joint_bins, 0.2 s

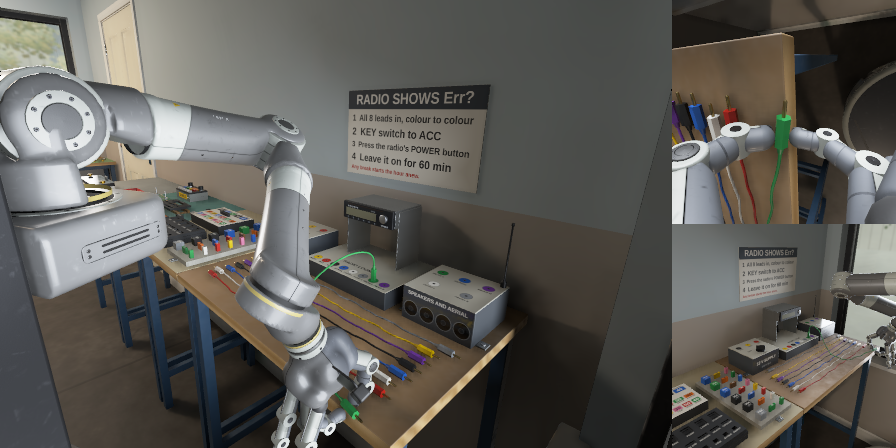R joints 15 95 -56 136 -8 -103 -96, 197 -370 857, 35 -24 -91, -76 50 -42, 14, tips 0 -22 157, 30 122 159, 0 15 160, -30 124 158. Torso joints 923. Base. Camera -263 -508 1323, 90 32 -29, 34 -94 1

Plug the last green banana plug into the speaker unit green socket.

130 125 129 128 125 131 125 0 128 128 128 128 125 130 128 128 128 128 125 130 127 128 128 128
